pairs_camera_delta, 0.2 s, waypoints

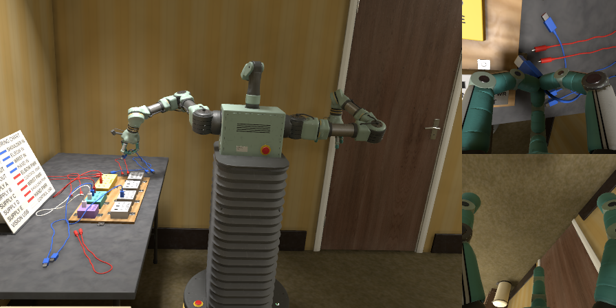R 536 -62 1978, -7 96 27, -8 -28 96, 142, tips 0 -82 147, 71 41 147, -71 41 147. L -558 -2 1978, -35 80 49, -63 -59 51, 2, tips 0 9 133, 6 -4 129, -8 -6 133. Base. Camera 719, 7 -96 -27

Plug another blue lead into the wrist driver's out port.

R: position x=+0 y=+0 z=+0 | L: position x=+44 y=+23 z=-41 rotation rx=+15.7 ry=-9.9 rz=-14.0 grip=-2 thumb thumb_x=+0 thumb_y=-5 thumb_z=-3 index index_x=-2 index_y=+1 index_z=-1 middle middle_x=+5 middle_y=+5 middle_z=-5 | base forward=+1 left=+0 turn_left=+0.0
